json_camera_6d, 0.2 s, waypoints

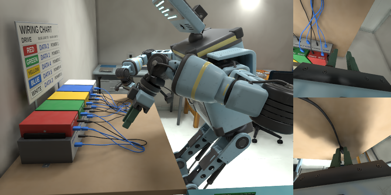R -91 -10 1377, 33 72 62, -68 -28 68, 11. L -64 79 618, -53 82 23, 10 33 -94, 28. Base. Camera 1288, 5 -94 -34
{"right": {"position": [-0.091, -0.010, 1.377], "rotation": [-0.659, 0.640, -0.395, -0.677, -0.277, 0.682], "gripper": 0.011}, "left": {"position": [-0.064, 0.079, 0.618], "rotation": [0.842, 0.473, 0.260, 0.102, 0.333, -0.938], "gripper": 0.028}, "base": [0.000, 0.000, 0.000]}

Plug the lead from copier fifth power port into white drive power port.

{"right": {"position": [-0.105, -0.037, 1.354], "rotation": [-0.684, 0.630, -0.369, -0.645, -0.285, 0.709], "gripper": 0.000}, "left": {"position": [-0.064, 0.079, 0.618], "rotation": [0.842, 0.473, 0.260, 0.102, 0.333, -0.937], "gripper": 0.028}, "base": [0.000, 0.000, 0.000]}
